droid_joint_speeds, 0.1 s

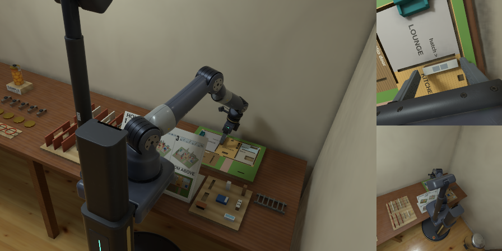R joints 21 75 50 13 61 -119, 622 -175 44, 0 20 -98, 100 1 0, 80. Torso joints 591. Base. Camera -732 -497 1062, 76 30 -57, 42 -90 8

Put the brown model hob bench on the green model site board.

[0.20, -0.52, 0.71, -0.01, -0.26, 0.26, 0.63, 0.000, 0.000, 0.000, 0.00]
